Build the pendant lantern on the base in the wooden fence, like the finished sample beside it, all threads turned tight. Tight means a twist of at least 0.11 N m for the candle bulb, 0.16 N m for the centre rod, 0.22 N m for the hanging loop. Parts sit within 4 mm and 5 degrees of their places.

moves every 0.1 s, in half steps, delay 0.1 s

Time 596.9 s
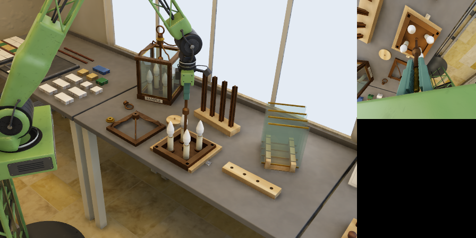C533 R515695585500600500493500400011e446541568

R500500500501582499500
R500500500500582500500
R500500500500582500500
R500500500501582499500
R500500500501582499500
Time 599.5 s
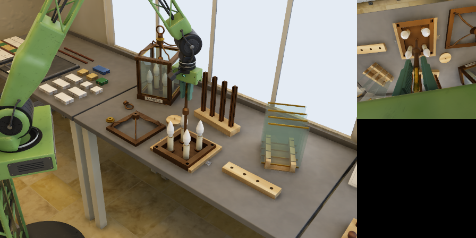C533 R515695585500600500412500548021e446541568

R500500500500418500500
R500500500500418500500
R500500500500418500500
R500500500500418500500
R500500500500418500500
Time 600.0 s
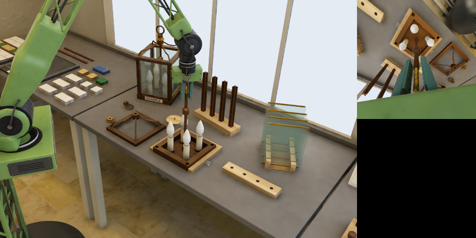C533 R515695585500600500403500474021e446541568

R500500500500418500500
R500500500500418500500
R500500500500418500500
R500500500500418500500
R500500500500418500500
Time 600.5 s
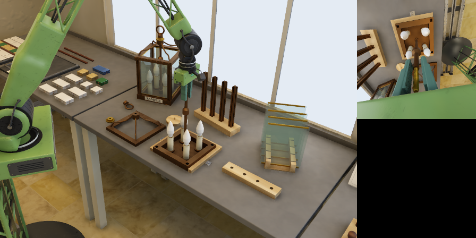C533 R515695585500600500448500414021e446541568

R500502500499418499500
R500502500499418499500
R500500500500418500500
R500498500500418500500
R500500500500418500500
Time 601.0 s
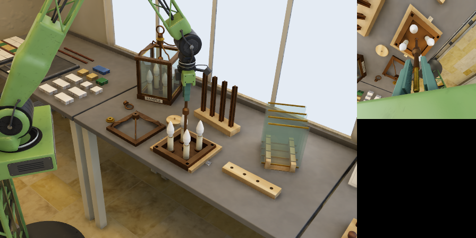C533 R515695585500600500522500402021e446541568

R500500500500418500500
R500500500500418500500
R500500500499418499500
R500500500499418499500
R500500500499418501500
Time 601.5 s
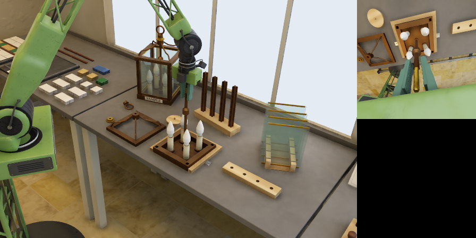C533 R515695585501600500583500445021e445541568

R500500500499418501500
R500500500500418500500
R500500500500418500500
R500500500500418500500
R501500501500418500500
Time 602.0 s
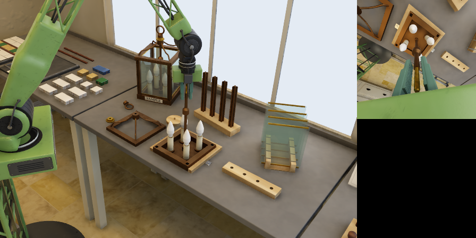C533 R515695585500600500598500518021e446541568

R500500500500418500500
R500500500500418500500
R500500500500418500500
R500500500500420500500
R500500500499420499500
